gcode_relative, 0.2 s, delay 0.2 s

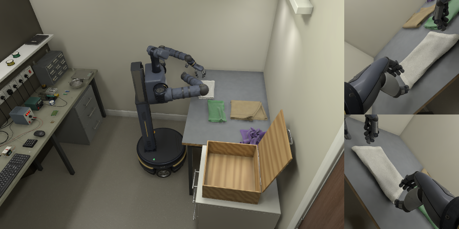R 416 71 82, 14 -4 -99, 98 16 13, 39, tips 15 20 124, 21 74 125, 4 74 125, -12 75 121, -28 77 109. L 468 291 83, 13 -4 -99, -88 46 -14, 39, tips 15 -19 124, 21 -74 125, 4 -74 126, -13 -75 122, -28 -76 109. Base. Camera 105 -1837 1517, 2 75 -67, 99 -8 -7

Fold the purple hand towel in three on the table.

T1 G91 G1 X0.0 Y0.0 Z0.0 A0.0 B0.0 C0.0 S39.2
T2 G91 G1 X0.0 Y0.0 Z0.0 A0.0 B0.0 C0.0 S39.6
M100 (base) 0.0 0.0 -1.2
